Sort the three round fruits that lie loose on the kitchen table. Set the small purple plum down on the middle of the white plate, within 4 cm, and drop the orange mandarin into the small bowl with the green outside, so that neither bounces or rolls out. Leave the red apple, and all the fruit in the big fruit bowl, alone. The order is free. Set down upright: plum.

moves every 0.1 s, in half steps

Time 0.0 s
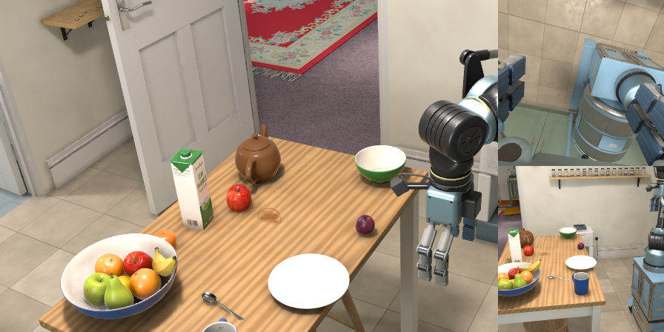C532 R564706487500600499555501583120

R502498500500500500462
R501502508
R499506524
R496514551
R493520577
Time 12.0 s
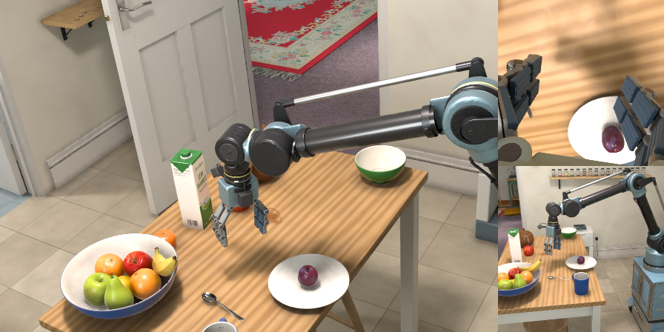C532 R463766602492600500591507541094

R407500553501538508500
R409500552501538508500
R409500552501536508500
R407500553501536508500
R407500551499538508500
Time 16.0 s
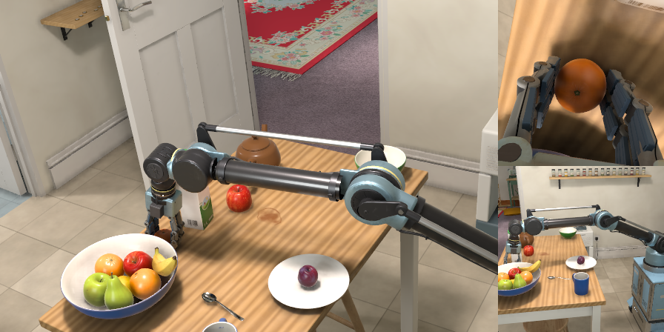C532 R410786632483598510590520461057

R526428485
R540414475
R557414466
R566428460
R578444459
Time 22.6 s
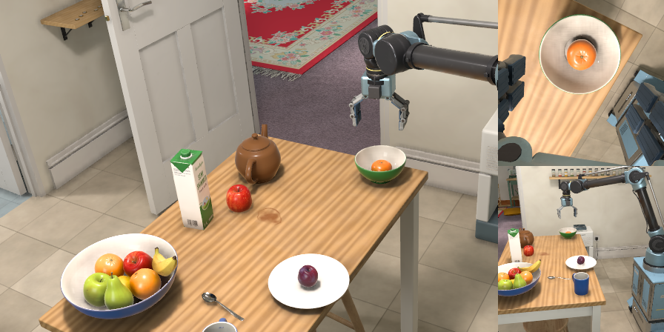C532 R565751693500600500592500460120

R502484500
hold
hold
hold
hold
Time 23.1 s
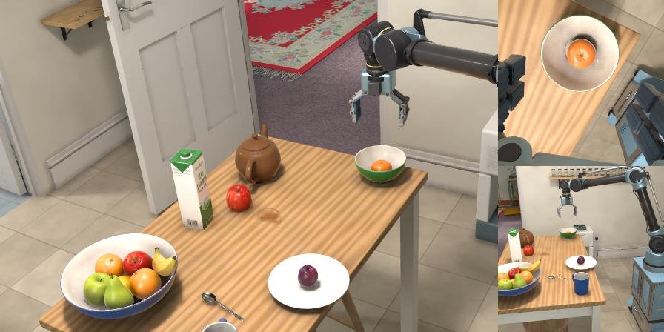C532 R565749694500600500592500460120

hold
hold
hold
hold
hold
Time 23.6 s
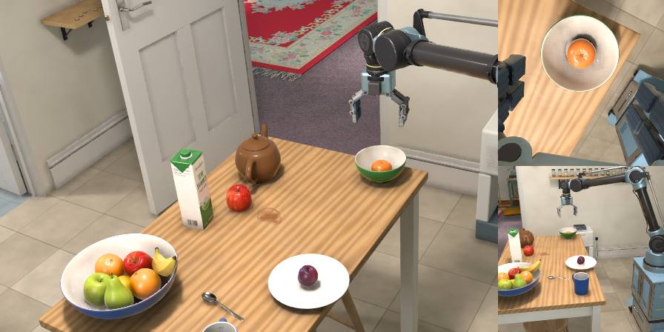C532 R565749693500600500592500460120

done
